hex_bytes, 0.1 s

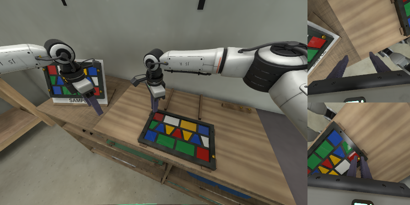R 4 413 357, 1 100 0, -34 0 94, 12. L -287 376 330, 0 100 0, 76 0 -65, 82. Base. Head 0 46. Camera 499, 0 72 70, 100 0 0

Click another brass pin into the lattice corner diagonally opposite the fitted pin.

82480C81E800800800FF18008008008008008005CB800800800800800
